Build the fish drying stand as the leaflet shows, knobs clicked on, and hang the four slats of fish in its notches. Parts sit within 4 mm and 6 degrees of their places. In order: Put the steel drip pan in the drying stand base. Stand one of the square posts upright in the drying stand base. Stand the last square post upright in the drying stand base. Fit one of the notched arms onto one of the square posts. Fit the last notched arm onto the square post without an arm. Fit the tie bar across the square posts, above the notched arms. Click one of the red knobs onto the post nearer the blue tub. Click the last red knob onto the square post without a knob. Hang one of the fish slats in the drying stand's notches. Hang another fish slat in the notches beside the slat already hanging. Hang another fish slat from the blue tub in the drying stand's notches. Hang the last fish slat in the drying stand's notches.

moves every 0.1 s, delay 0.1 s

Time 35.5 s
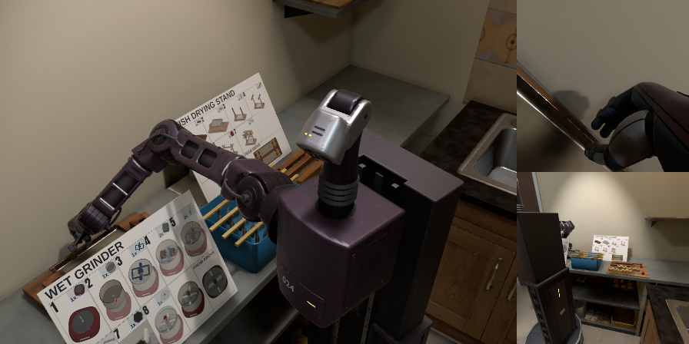C537 R386751512503598519423490563020t513523604i520556605m505556606r491534553l482533549e454666510

R528466480489487501500l500500501
R530469479487486500500e524454510
R530470478486485500500r500499501
R530471478487485501500
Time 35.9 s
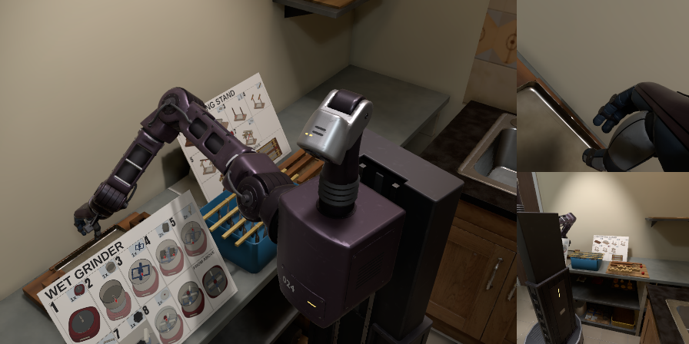C537 R395739505499600506414496551027t512520604i520559605m505559606r491534555l482533550e460650514

R530471478487485501500
R530471477486485500500
R529471478486485500500
R528472478487486501500
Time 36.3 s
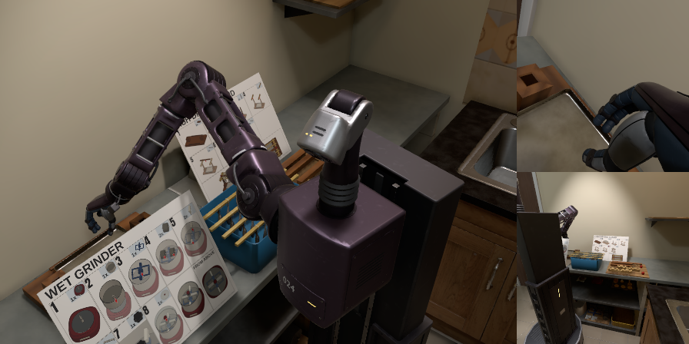C537 R406727496499599488405503532027t512520604i520559605m505560606r491534555l482533550e472636516

R523477482489488501500
R518483486492491500500
R510491492495495500500
R503497496498498500500
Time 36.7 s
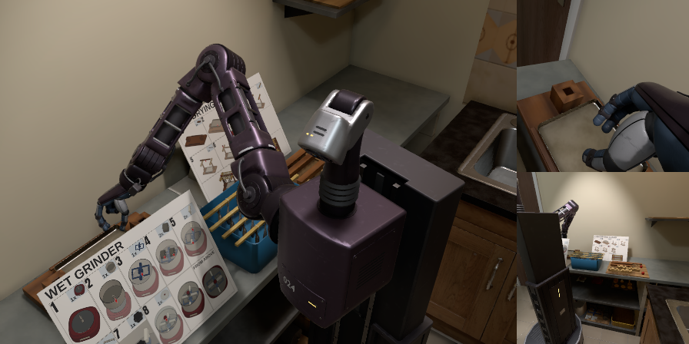C537 R417717488501596472401505514027t512520604i520559605m505560606r491534555l482533550e483626515

hold
R500500499
hold
B498499496
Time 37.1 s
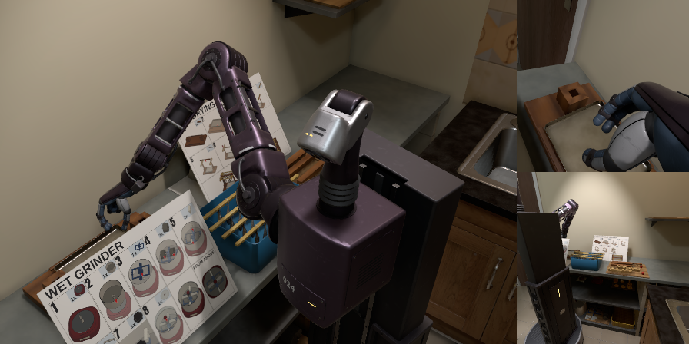C537 R417717488501596471401505513027t512520604i520559605m505560606r491534555l482533550e483626515

B492497486
B483493471
B473490456
B466487443
